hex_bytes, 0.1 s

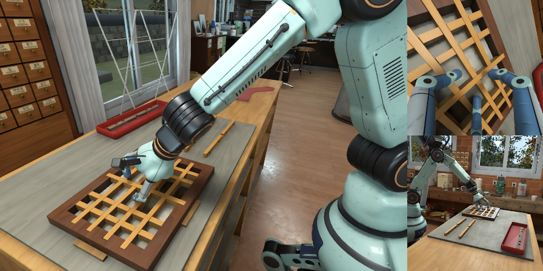R -150 375 409, -51 83 21, -5 -27 96, 60, tips 0 -36 147, 31 18 147, -34 25 145. Base. Camera 1275, 2 49 87, 100 -3 0

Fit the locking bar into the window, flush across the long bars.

8418297698067F87CCB248008327F37BF7D87E68527CF7EF800800800
